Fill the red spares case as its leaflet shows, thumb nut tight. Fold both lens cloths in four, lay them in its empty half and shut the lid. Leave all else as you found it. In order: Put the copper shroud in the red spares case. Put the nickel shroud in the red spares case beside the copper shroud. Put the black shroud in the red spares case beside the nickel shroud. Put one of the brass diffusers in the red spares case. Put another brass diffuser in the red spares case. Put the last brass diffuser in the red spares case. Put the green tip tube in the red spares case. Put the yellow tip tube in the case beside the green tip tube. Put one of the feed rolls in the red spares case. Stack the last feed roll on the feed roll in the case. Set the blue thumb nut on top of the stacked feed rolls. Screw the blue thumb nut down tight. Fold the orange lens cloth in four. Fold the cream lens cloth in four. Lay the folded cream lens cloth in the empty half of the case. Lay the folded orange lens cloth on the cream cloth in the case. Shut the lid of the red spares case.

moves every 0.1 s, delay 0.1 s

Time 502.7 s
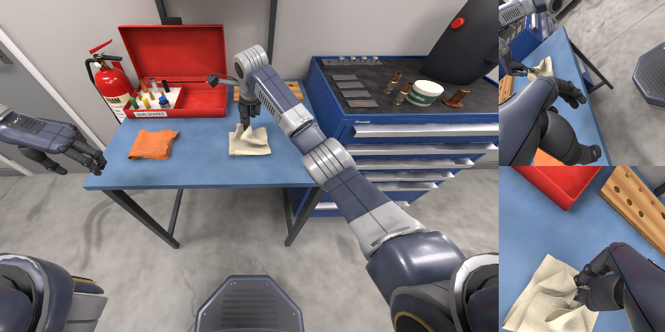C552 R495609375502595470496531595000t514539625i524548625m506549626r490543556l478541551e543582309 L401585308500600500400500491065t515493624i524414625m507413625r490459566l479461559e371560238 E500552

R501508507497500501500
R501508506t504531485
R501505504505500500500t503524490i496492496m499490493r500499502l500499501
R501502502512500500500t502512496i499501500m500497497r500498506l501499503
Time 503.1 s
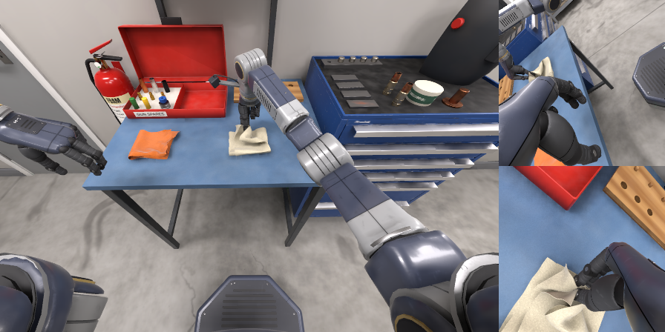C552 R494614378501594465496535594000t514539625i524548625m506550626r490543556l478541551e540579310 L401585308500600500400500491065t515493624i524414625m507413625r490459566l479461559e371560238 E500552

R501501501515500501500t501494499i500511500m501512499r500499506l501498507e518522495
R501501502515500501500t502499499i500506500m502504499r500498508l501499505
R501501503514500501500t501489500i499512499m501512500r500499505
R500500503514500501500t500495500i500505500m500504500r500499503l500500502
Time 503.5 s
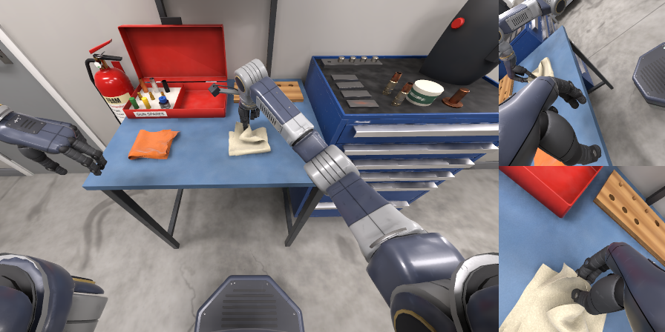C552 R494614380501599484495516599003t515538624i524556625m506557625r490541563l479539556e546587308 L401585308500600500400500491065t515493624i524414625m507413625r490459566l479461559e371560238 E500552

R501500503514500500500t500489500i500511500m500511500r500500501
R501499503513500500500t500496500i500503500m500503500l500500502
R501499503512500501500t500490500i500510500m500510500
R500498502511500501500t500491500i500509500m500509500
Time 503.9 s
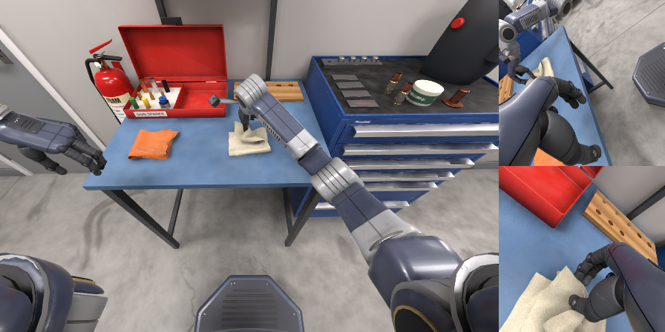C552 R494615383500600505495495600022t515529624i524566625m506566625r490540566l479539558e551594305 L401585308500600500400500491065t515493624i524414625m507413625r490459566l479461559e371560238 E500552

R500499501507500500500
R501499501i500503500m500503500
hold
hold
